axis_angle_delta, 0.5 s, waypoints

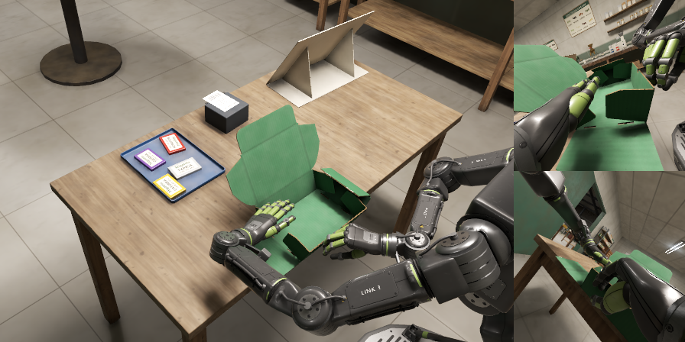R 349 186 850, 57 37 -74, 61 42 67, 15, tips 15 31 125, 23 61 126, 6 62 125, -10 40 66, -21 39 60. L 489 242 830, -18 -52 -84, -31 84 -45, 29, tips 56 -104 74, 27 -143 97, 4 -153 102, -17 -145 97, -39 -125 83. Base. Camera -57 936 1921, 50 -53 -69, -70 -71 5

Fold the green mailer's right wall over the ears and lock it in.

right position: 1.3 0.0 0.3; rotation: -0.62 0.78 0.00 1.2; gripper: 1.5; thumb: 0.0 0.0 0.0; index: 0.0 0.0 0.0; middle: 0.0 0.0 0.0; little: 0.0 0.0 0.0
left position: -3.0 -0.6 -1.4; rotation: 0.27 0.96 -0.03 0.8; gripper: 2.9; thumb: 0.0 0.0 0.0; index: 0.1 0.0 0.0; middle: 0.0 0.0 0.0; little: -0.1 0.3 0.3
base: 0.0 0.0 0.0
